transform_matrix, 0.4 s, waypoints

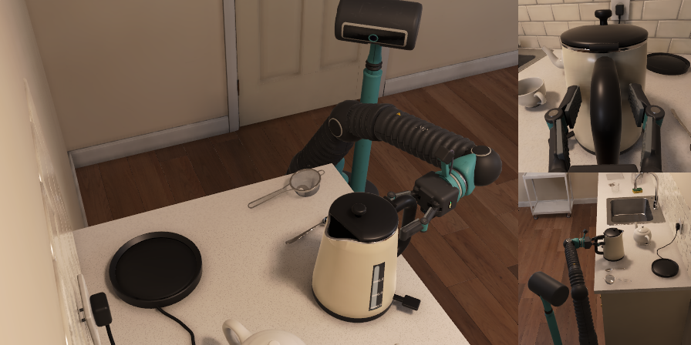R 553 356 1055, 84 -53 -9, -53 -85 0, 58. Camera 1349 449 1824, -69 -31 -65, -40 91 -1
matrix: 0.075 -0.532 0.843 0.553 -0.044 -0.847 -0.530 0.356 0.996 0.003 -0.087 1.055; gripper: 0.058

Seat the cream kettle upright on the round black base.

matrix: 0.075 -0.532 0.844 0.553 -0.043 -0.847 -0.530 0.356 0.996 0.003 -0.086 1.055; gripper: 0.018
